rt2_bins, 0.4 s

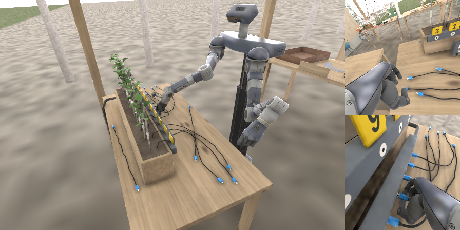R 648 -146 43, 37 27 -89, -4 -95 -31, 5, tips 16 34 105, 18 63 108, 7 45 62, -10 43 56, -22 42 51. L 424 543 219, 10 -28 -95, -94 -34 0, 16, tips 17 -25 107, 17 -68 107, 7 -44 74, -10 -40 66, -21 -39 59. Base. Camera 990 1062 854, -30 -78 -55, -92 39 -5

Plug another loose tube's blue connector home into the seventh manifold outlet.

0 114 126 129 132 132 116 226 129 126 128 128 129 128 128 128 135 128 125 132 128 126 133 128 128 128 128 128 128 213 128 128 128 128 128 128 128 128 128 128 128 128 128 128 128 128 128 128
